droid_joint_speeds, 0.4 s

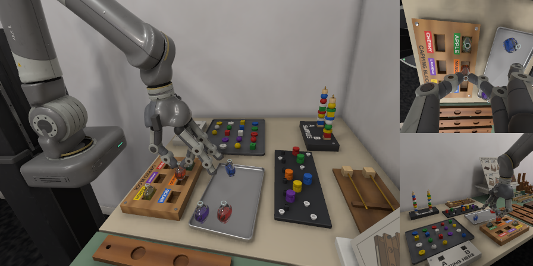R joints -5 -1 -15 130 -14 54 -20, 436 -66 89, 7 0 -100, 99 -8 7, 7, tips 0 -17 175, 30 102 174, 0 12 177, -30 95 176. Torso joints 610. Base. Camera 606 -521 391, -20 88 -43, 98 17 -11

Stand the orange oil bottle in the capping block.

[0.00, 0.03, 0.00, 0.00, 0.02, -0.03, 0.00, 1.00, 0.000, 0.000, 0.000, 0.000, 0.000, 0.000, 0.000, 0.000, 0.000, 0.000, 0.000, 0.000, 0.000, 0.000, 0.000, 0.000]
